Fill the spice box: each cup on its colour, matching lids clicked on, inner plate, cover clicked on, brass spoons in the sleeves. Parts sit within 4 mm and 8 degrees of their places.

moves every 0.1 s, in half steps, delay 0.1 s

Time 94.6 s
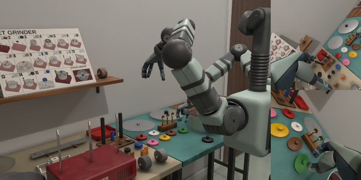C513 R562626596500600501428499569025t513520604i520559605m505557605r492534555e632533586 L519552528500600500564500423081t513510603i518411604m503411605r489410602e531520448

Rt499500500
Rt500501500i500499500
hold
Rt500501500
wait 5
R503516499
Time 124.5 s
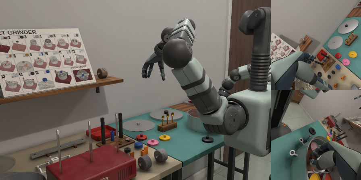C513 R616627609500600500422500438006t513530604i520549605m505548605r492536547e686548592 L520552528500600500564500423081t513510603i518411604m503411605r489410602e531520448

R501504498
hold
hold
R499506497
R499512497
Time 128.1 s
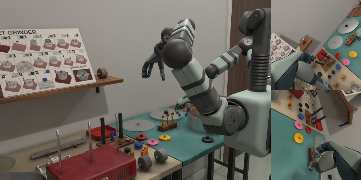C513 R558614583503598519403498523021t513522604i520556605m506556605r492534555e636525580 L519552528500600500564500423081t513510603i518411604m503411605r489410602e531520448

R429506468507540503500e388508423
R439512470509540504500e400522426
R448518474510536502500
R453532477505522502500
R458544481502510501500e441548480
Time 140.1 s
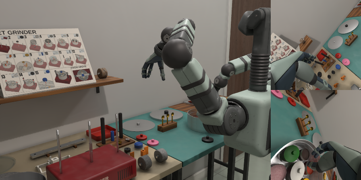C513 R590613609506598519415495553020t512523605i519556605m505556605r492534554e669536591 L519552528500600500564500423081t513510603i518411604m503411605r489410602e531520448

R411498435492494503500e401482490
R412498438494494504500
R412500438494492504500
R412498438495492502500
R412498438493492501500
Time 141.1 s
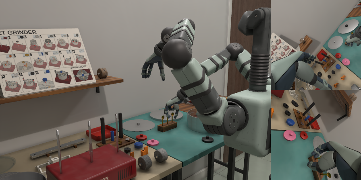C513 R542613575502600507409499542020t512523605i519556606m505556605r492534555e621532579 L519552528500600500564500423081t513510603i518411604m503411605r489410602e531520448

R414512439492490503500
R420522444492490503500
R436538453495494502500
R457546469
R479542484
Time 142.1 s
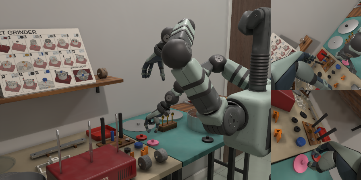C513 R517625558500600500407500536020t512523605i519556606m505556605r492534555e599544568 L519552528500600500564500423081t513510603i518411604m503411605r489410602e531520448

hold
hold
R505498502
hold
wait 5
R504516500
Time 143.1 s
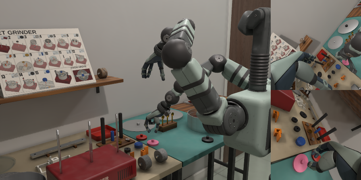C513 R518625558500600500407500536020t512523605i519556606m505556605r492534555e599544568 L519552528500600500564500423081t513510603i518411604m503411605r489410602e531520448

R505532498
R503546497
R503550497
R503542497
R504528500
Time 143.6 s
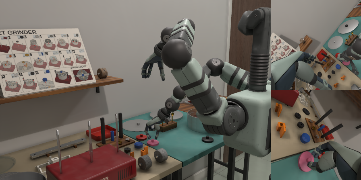C513 R518635558500600500407500536020t512523605i519556606m505556605r492534555e597549569 L519552528500600500564500423081t513510603i518411604m503411605r489410602e531520448

R502512501
hold
hold
Rt501499500
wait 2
Rt500505500i501496500m500497500
Ri500494500m500495500
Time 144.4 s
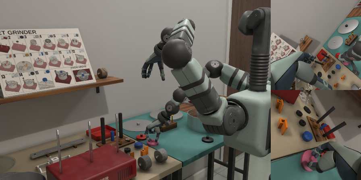C513 R518638558500600500407500536020t512523605i519556606m505556605r492534555e596551569 L519552528500600500564500423081t513510603i518411604m503411605r489410602e531520448

Rt500506500
Rt500506500i500493500m500495500
R503500499t500506500m500495500
Rt501504499i500497499m500499500
Rt501508497i499496498m500499499r500500499
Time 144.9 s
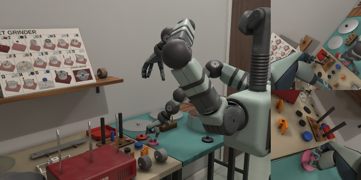C513 R518638558500600500407500536009t512528605i520549606m505550605r492534555e596551569 L519552528500600500564500423081t513510603i518411604m503411605r489410602e531520448

Rt501511495i499495497m500497497r500500497
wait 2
Rt501511497i498493498m499496499r500500498
Rr500500498
hold
R502486501r500500498e504500506
R502464501
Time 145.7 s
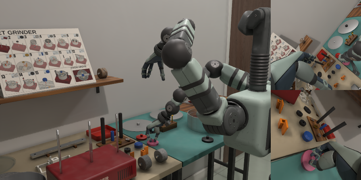C513 R518638558500600500407500536006t512530604i520549605m505549605r492534551e596551569 L519552528500600500564500423081t513510603i518411604m503411605r489410602e531520448

R507436503
R515408505r500501498
R534398513500498500500
R556406526500496500500
R580430536500494500500
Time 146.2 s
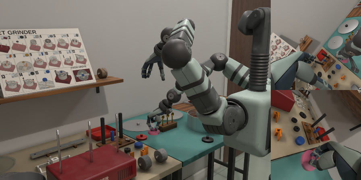C513 R521621559500600501406500535006t512530604i520549606m505549605r492535548e603541570 L519552528500600500564500423081t513510603i518411604m503411605r489410602e531520448

R597456544498492499500r500501499
R606478548498490499500e603482562
R607492549500490500500e606496561
R606498548500490500500
R607498549500490500500
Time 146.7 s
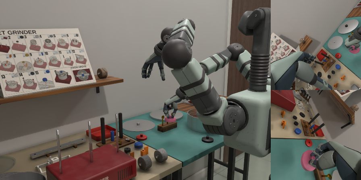C513 R544610570499600500404499528006t512530604i520549606m505549605r492536547e628532583 L519552528500600500564500423081t513510603i518411604m503411605r489410602e531520448

R607500549500492500500
R609500550501492498500
R607498549499492497500
R607498549498490499500e630546519
R606500548500490500500e631558511
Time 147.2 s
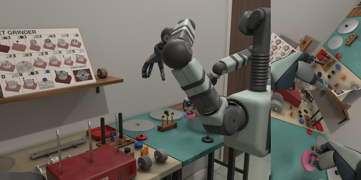C513 R572610584500600500402500521006t512530604i520549606m505549605r492536547e659536592 L519552528500600500564500423081t513510603i518411604m503411605r489410602e531520448

R606504548500490500500
R599508543500490500500
R588512538500492500500
R566518528501494498500
R538522517
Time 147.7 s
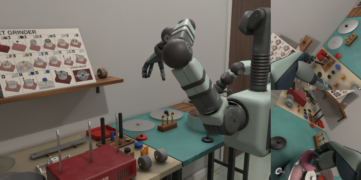C513 R598612596499600500401499512006t512530604i520549606m505549605r492536547e690553592 L520552528500600500564500423081t513510603i518411604m503411605r489410602e531520448

R518518508
hold
hold
hold
hold
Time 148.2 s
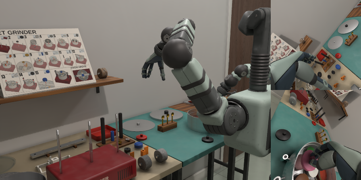C513 R603616598500600500401500511006t512530604i520549606m505549605r492536547e695559591 L519552528500600500564500423081t513510603i518411604m503411605r489410602e531520448

hold
R499500497
R497500497
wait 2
R502498496
hold
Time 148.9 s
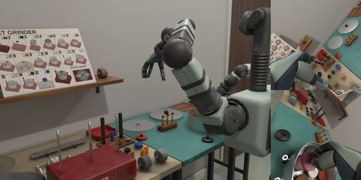C513 R603616598500600500401500511006t512530604i520549606m505549605r492536547e695558591 L519552528500600500564500423081t513510603i518411604m503411605r489410602e531520448

hold
hold
hold
R502518496
R502538495
R502552495
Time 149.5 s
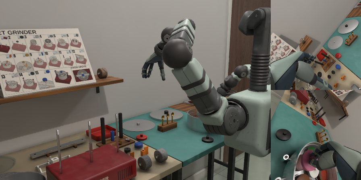C513 R603618598500600500401500511006t512530604i520549606m505549605r492536547e695559591 L519552528500600500564500423081t513510603i518411604m503411605r489410602e531520448

R502550496
R500540496
R499528497
R501514498
R501504498
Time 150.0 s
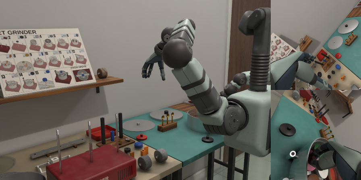C513 R603629598500600500401500511006t512530604i520549606m505549605r492536547e694562593 L519552528500600500564500423081t513510603i518411604m503411605r489410602e531520448

hold
hold
R501506498
R501514498
R501518498
R503522499
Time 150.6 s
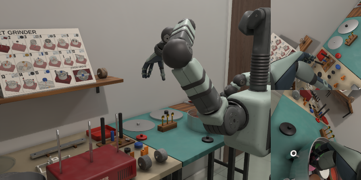C513 R603630598499600500401499511006t512530604i520548605m505549605r492536547e694563593 L520552528500600500564500423081t513510603i518411604m503411605r489410602e531520448

hold
hold
hold
hold
R503510497t501508498i499496499m500497499
R503502497t500503499i500499499m500499499
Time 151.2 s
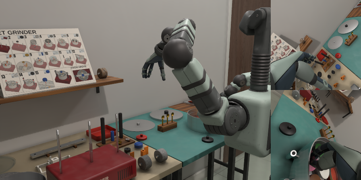C513 R603630598499600501401499511006t512530604i520548605m505549605r492536547e693563593 L520552528500600500564500423081t513510603i518411604m503411605r489410602e531520448

R503498499t500499500i500501500m500501500
R503496497
R503494497t500499500i500501500m500501500
R502492496t500499500m500501500
R497474497t500497500i500503500m500503500
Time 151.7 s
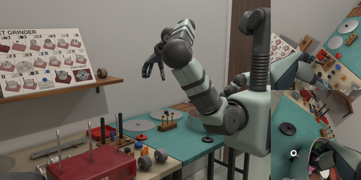C513 R603630598500600500401500511010t512528604i520550606m505550605r492536547e694563593 L519552528500600500564500423081t513510603i518411604m503411605r489410602e531520448

R493454497t500499500i500502500m500502500
R474432495t500496500i500505500m500504500r500499501
R452420489502500501500i500504500r500499504
R424430483506500501500t501497500r500498505e425426510
R407454478508500501500m501502500r500498505
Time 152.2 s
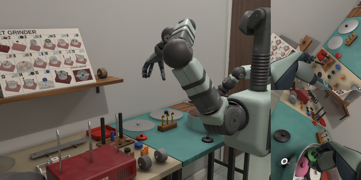C513 R598617597499600501401499511017t512524604i520555605m505554605r492535548e690554592 L520552528500600500564500423081t513510603i518411604m503411605r489410602e531520448

R395476474508500501500r500499505
R393490474510500502500
R392498473510500502500
R392500473508500501500
R393500474507500503500
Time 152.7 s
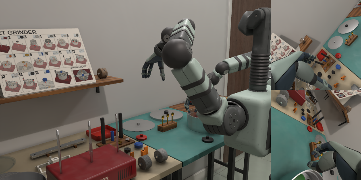C513 R571610591499600508401498511020t512523604i520556606m506556605r492533555e661538594 L519552528500600500564500423081t513510603i518411604m503411605r489410602e531520448

R393498474509500504500
R394498476510500502500e388500476
R391498475510498502500
R394500476508498501500
R394500476508500501500
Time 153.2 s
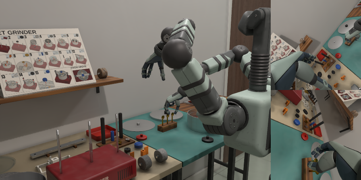C513 R543610584497599516401496510020t512523604i520556606m506556605r492533555e631535588 L519552528500600500564500423081t513510603i518411604m503411605r489410602e531520448

R394500476509500504500
R395504474509500504500
R399520476510500502500
R405536477510500502500
R430550484
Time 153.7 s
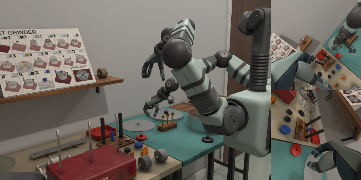C513 R515612578496597523401494510020t512523604i520556606m506556605r492533555e606541574 L519552528500600500564500423081t513510603i518411604m503411605r489410602e531520448

R458556492
R481548498
R496534500
R502516501
hold
